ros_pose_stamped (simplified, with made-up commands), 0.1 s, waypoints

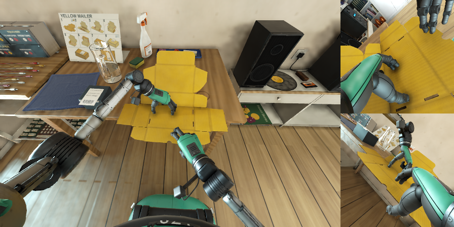R 370 -14 771, 48 25 -84, 74 40 55, 68, tips 15 5 124, 24 89 125, 6 88 125, -10 40 66, -21 39 59. L 538 62 767, 1 -1 -100, -2 100 -1, 76, tips 16 0 124, 24 -92 126, 7 -91 125, -10 -40 66, -21 -39 59. Base. Head 3 43. Camera 144 4 1261, 61 4 -79, 5 -100 -1
right_pose: {position: {x: 0.3695, y: -0.0140, z: 0.7707}, orientation: {x: 0.491, y: 0.823, z: 0.243, w: 0.149}}
right_gripper: {position: 0.0680}
right_thumb: {thumb_x: 0.0149, thumb_y: 0.0054, thumb_z: 0.1243}
right_index: {index_x: 0.0236, index_y: 0.0886, index_z: 0.1253}
right_middle: {middle_x: 0.0063, middle_y: 0.0881, middle_z: 0.1253}
right_ring: {ring_x: -0.0100, ring_y: 0.0405, ring_z: 0.0658}
right_little: {little_x: -0.0208, little_y: 0.0391, little_z: 0.0595}
left_pose: {position: {x: 0.5380, y: 0.0617, z: 0.7666}, orientation: {x: -0.009, y: 1.000, z: -0.004, w: 0.005}}
left_gripper: {position: 0.0762}
left_thumb: {thumb_x: 0.0156, thumb_y: -0.0001, thumb_z: 0.1245}
left_index: {index_x: 0.0238, index_y: -0.0921, index_z: 0.1257}
left_middle: {middle_x: 0.0067, middle_y: -0.0905, middle_z: 0.1248}
left_ring: {ring_x: -0.0096, ring_y: -0.0405, ring_z: 0.0656}
left_little: {little_x: -0.0213, little_y: -0.0390, little_z: 0.0594}
base: {forward: 0.0000, left: 0.0000, turn_left: 0.000}
head: {pan: 0.050, tilt: 0.757}

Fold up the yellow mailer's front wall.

right_pose: {position: {x: 0.3995, y: -0.0125, z: 0.7607}, orientation: {x: 0.491, y: 0.815, z: 0.261, w: 0.163}}
right_gripper: {position: 0.0671}
right_thumb: {thumb_x: 0.0151, thumb_y: 0.0047, thumb_z: 0.1242}
right_index: {index_x: 0.0236, index_y: 0.0884, index_z: 0.1254}
right_middle: {middle_x: 0.0064, middle_y: 0.0875, middle_z: 0.1253}
right_ring: {ring_x: -0.0102, ring_y: 0.0398, ring_z: 0.0664}
right_little: {little_x: -0.0204, little_y: 0.0391, little_z: 0.0597}
left_pose: {position: {x: 0.5374, y: 0.0644, z: 0.7505}, orientation: {x: -0.011, y: 1.000, z: 0.000, w: 0.000}}
left_thumb: {thumb_x: 0.0153, thumb_y: -0.0026, thumb_z: 0.1250}
left_index: {index_x: 0.0234, index_y: -0.0925, index_z: 0.1250}
left_middle: {middle_x: 0.0057, middle_y: -0.0955, middle_z: 0.1268}
left_ring: {ring_x: -0.0096, ring_y: -0.0405, ring_z: 0.0657}
left_little: {little_x: -0.0211, little_y: -0.0390, little_z: 0.0595}
base: {forward: -0.0003, left: 0.0000, turn_left: 0.000}
